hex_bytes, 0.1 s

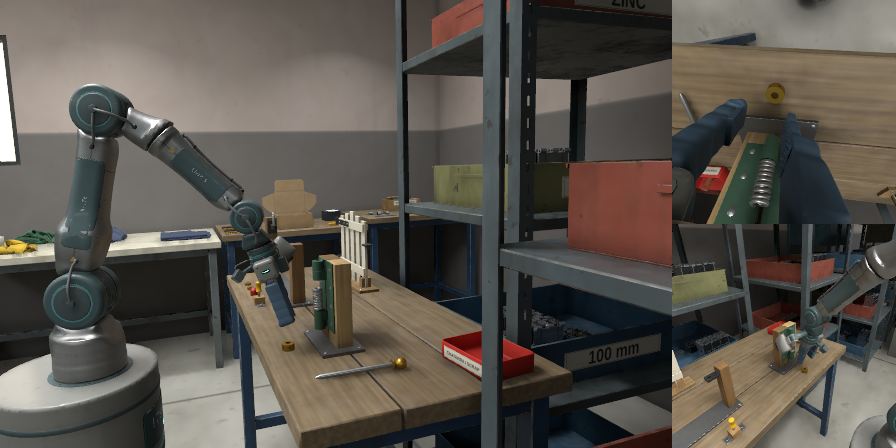R -125 338 1059, 32 95 3, -8 0 100, 46. Camera 415, 0 12 99, 100 3 0

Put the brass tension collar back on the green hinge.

84C7FC8468228358497C3
